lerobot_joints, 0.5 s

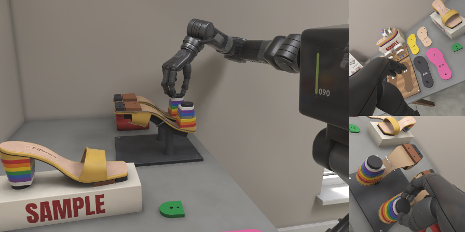R joints 133 93 -111 129 87 -67 18, 389 -336 164, 2 1 -100, 94 35 2, 28, tips 14 25 124, 24 68 125, 7 69 125, -10 41 62, -21 40 56. L joints 118 70 -56 133 99 -108 63, 324 264 316, 0 0 -100, -100 0 0, 96, tips 15 12 123, 21 -106 124, 4 -106 125, -13 -107 122, -28 -104 102. Torso joints 216. Base. Camera 708 534 343, -32 -91 -27, -94 33 1
{"right_j1.pos": 133.3, "right_j2.pos": 92.9, "right_j3.pos": -110.8, "right_j4.pos": 129.3, "right_j5.pos": 87.3, "right_j6.pos": -66.9, "right_j7.pos": 18.2, "right_grip.pos": 29, "right_thumb_x.pos": 13.9, "right_thumb_y.pos": 25.1, "right_thumb_z.pos": 124.4, "right_index_x.pos": 24.1, "right_index_y.pos": 67.8, "right_index_z.pos": 125.5, "right_middle_x.pos": 6.5, "right_middle_y.pos": 68.5, "right_middle_z.pos": 125.0, "right_ring_x.pos": -9.9, "right_ring_y.pos": 40.6, "right_ring_z.pos": 61.9, "right_little_x.pos": -20.8, "right_little_y.pos": 39.6, "right_little_z.pos": 56.1, "left_j1.pos": 117.6, "left_j2.pos": 70.2, "left_j3.pos": -55.8, "left_j4.pos": 133.2, "left_j5.pos": 99.3, "left_j6.pos": -107.6, "left_j7.pos": 62.8, "left_grip.pos": 100, "left_thumb_x.pos": 15.1, "left_thumb_y.pos": 12.0, "left_thumb_z.pos": 123.1, "left_index_x.pos": 21.1, "left_index_y.pos": -105.7, "left_index_z.pos": 124.2, "left_middle_x.pos": 4.0, "left_middle_y.pos": -106.2, "left_middle_z.pos": 125.3, "left_ring_x.pos": -12.5, "left_ring_y.pos": -106.9, "left_ring_z.pos": 121.5, "left_little_x.pos": -28.1, "left_little_y.pos": -104.4, "left_little_z.pos": 102.2, "t1.pos": 216.0, "forward.pos": 0.0, "left.pos": 0.0, "turn_left.pos": 0.0}

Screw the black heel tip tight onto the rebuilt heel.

{"right_j1.pos": 136.9, "right_j2.pos": 74.8, "right_j3.pos": -117.4, "right_j4.pos": 137.4, "right_j5.pos": 67.2, "right_j6.pos": -95.2, "right_j7.pos": 95.5, "right_grip.pos": 14, "right_thumb_x.pos": 15.9, "right_thumb_y.pos": 36.1, "right_thumb_z.pos": 121.3, "right_index_x.pos": 23.1, "right_index_y.pos": 62.2, "right_index_z.pos": 124.2, "right_middle_x.pos": 6.5, "right_middle_y.pos": 62.1, "right_middle_z.pos": 122.5, "right_ring_x.pos": -10.1, "right_ring_y.pos": 41.6, "right_ring_z.pos": 57.6, "right_little_x.pos": -21.2, "right_little_y.pos": 40.6, "right_little_z.pos": 52.2, "left_j1.pos": 117.7, "left_j2.pos": 70.2, "left_j3.pos": -55.7, "left_j4.pos": 133.1, "left_j5.pos": 99.4, "left_j6.pos": -107.6, "left_j7.pos": 62.8, "left_grip.pos": 100, "left_thumb_x.pos": 15.1, "left_thumb_y.pos": 12.0, "left_thumb_z.pos": 123.1, "left_index_x.pos": 21.1, "left_index_y.pos": -105.7, "left_index_z.pos": 124.2, "left_middle_x.pos": 4.0, "left_middle_y.pos": -106.2, "left_middle_z.pos": 125.3, "left_ring_x.pos": -12.5, "left_ring_y.pos": -106.9, "left_ring_z.pos": 121.5, "left_little_x.pos": -28.1, "left_little_y.pos": -104.4, "left_little_z.pos": 102.2, "t1.pos": 215.4, "forward.pos": -0.1, "left.pos": 0.0, "turn_left.pos": 0.0}
